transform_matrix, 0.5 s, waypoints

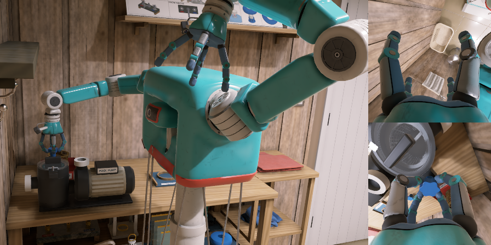R 400 -521 208, 0 0 -100, 3 -100 0, 28, tips 0 -21 121, 22 0 122, 0 21 121, -21 0 122. L 176 329 633, 40 14 -91, -43 -84 -32, 126, tips 0 73 123, 73 0 123, 0 -73 123, -73 0 123. Base. Camera 485 1003 709, -39 -89 -23, -92 39 6
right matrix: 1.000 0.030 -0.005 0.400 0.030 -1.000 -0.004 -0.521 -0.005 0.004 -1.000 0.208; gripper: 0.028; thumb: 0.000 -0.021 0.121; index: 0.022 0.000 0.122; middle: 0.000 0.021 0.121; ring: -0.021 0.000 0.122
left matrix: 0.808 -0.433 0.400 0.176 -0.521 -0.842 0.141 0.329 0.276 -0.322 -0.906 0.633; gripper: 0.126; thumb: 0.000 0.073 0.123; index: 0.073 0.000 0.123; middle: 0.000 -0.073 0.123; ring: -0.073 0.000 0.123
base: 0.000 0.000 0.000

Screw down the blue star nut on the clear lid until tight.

right matrix: 0.707 -0.708 -0.007 0.399 -0.708 -0.707 0.001 -0.522 -0.005 0.005 -1.000 0.210; gripper: 0.014; thumb: 0.000 0.005 0.105; index: -0.016 -0.001 0.093; middle: 0.000 -0.016 0.095; ring: 0.016 -0.001 0.095
left matrix: 0.808 -0.432 0.401 0.176 -0.521 -0.842 0.141 0.329 0.276 -0.323 -0.905 0.633
